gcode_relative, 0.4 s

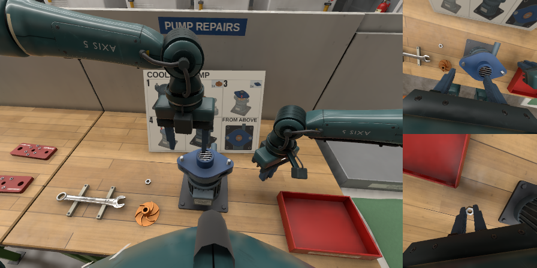R 410 -179 68, -2 0 -100, -47 88 0, 16. L 387 49 221, -1 1 -100, -3 -100 -1, 65. Base. Head 3 45. Camera 111 4 531, 71 4 -70, 5 -100 0

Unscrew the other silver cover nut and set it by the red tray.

T1 G91 G1 X1.1 Y-5.0 Z-47.0 A0.0 B0.0 C0.0 S0.0
T2 G91 G1 X4.2 Y-34.0 Z1.4
